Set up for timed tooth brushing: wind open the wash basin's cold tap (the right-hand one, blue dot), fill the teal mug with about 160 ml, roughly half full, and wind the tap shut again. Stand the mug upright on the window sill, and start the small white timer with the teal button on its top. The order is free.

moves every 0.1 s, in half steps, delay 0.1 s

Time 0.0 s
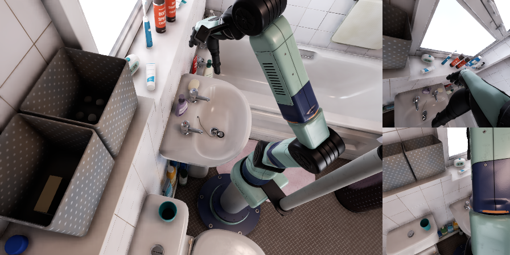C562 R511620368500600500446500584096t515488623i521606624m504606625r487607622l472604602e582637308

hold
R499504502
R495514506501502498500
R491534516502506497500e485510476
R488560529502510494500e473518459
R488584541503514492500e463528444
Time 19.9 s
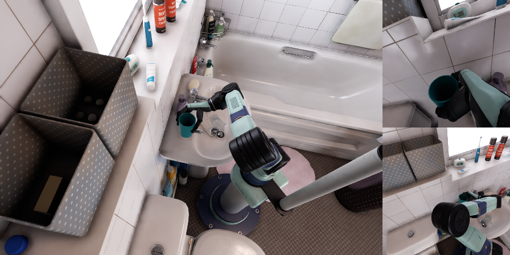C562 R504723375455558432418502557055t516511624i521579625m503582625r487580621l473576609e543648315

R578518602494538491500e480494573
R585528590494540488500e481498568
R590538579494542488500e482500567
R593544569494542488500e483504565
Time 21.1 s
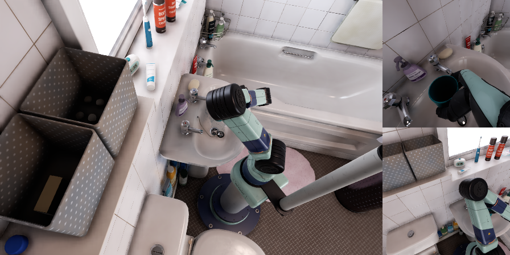C562 R544757412434566464481531593055t515510624i521579625m504582625r487580621l473576609e528658357

R509606517489522479500
R507582513491516483500
R503560510493512487500
R502534507
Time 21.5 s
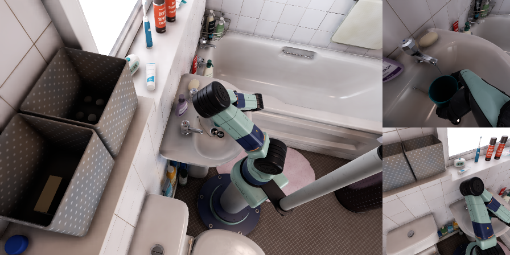C562 R546774415438571466495540592055t515510624i521579625m504582625r487580621l473576609e520668365

hold
hold
hold
Rt501531494
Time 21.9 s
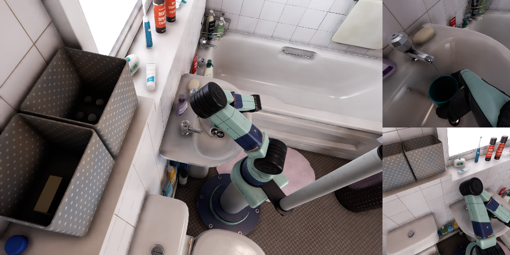C562 R546776415438571467497540592055t515510624i521579625m504582625r487580621l473576609e519670366

hold
hold
hold
hold
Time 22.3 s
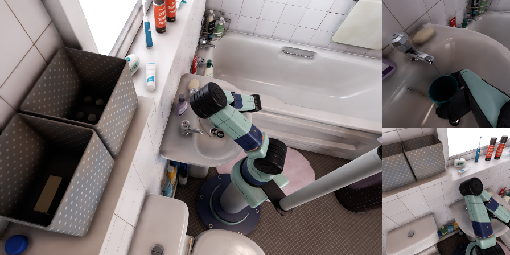C562 R546776415438571467497540592055t515510624i521579625m504582625r487580621l473576609e519670366

R489500514502506497500
R477502527504512495500
R463504542506518492500
R458506548506522492500
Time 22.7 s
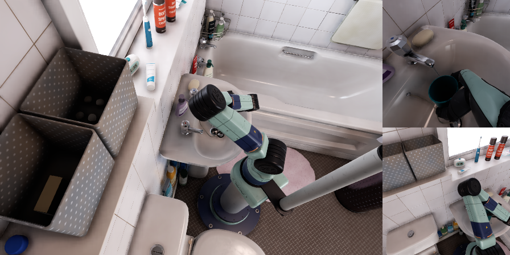C562 R542776419438573472503538592055t515510624i521579625m504582625r487580621l473576609e517671362

R460504545506520492500
R469504537505516494500
R483502519
Rt502534493i499481497m500486498r500496500l500498500
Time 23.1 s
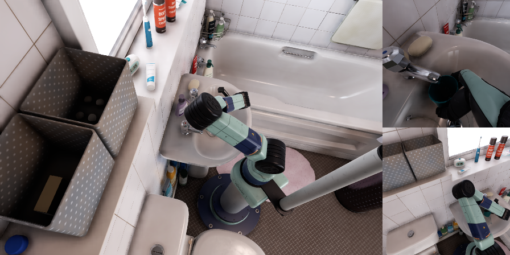C562 R537777427439577480514535593055t515511624i521579625m504582625r487580621l473576609e515672356

hold
hold
hold
Rt501533494i500482497
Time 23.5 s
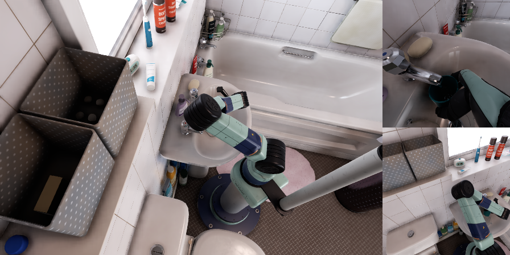C562 R536777427439577480514535593054t516510624i521579625m503582626r487580622l473574609e514672355

hold
hold
hold
hold
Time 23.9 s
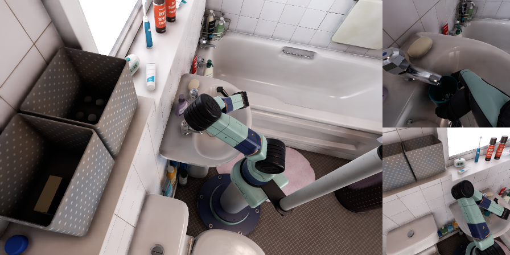C562 R536777427439577480514535593055t516510624i521578625m503581626r487580622l473574609e514672355

hold
hold
hold
hold
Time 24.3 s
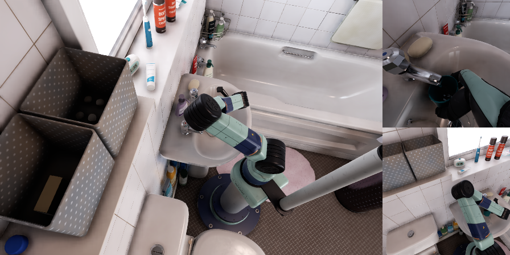C562 R536777427439577480514535593055t516510624i521578625m503581626r487580622l473574609e514672355

hold
hold
hold
hold
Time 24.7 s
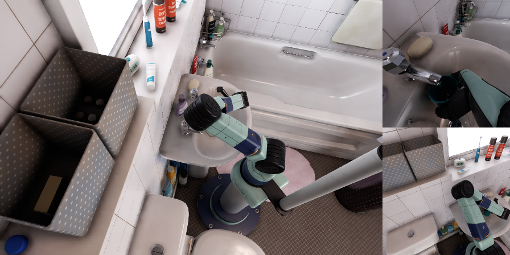C562 R536777427439577480514535593055t516510624i521578625m503581626r487580622l473574609e514672355

hold
hold
hold
hold
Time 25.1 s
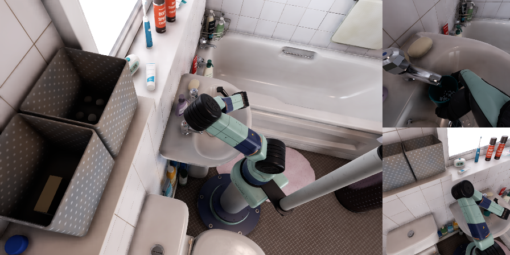C562 R536777427439577480514535593055t516510624i521578625m503581626r487580622l473574609e514672355

hold
hold
hold
hold
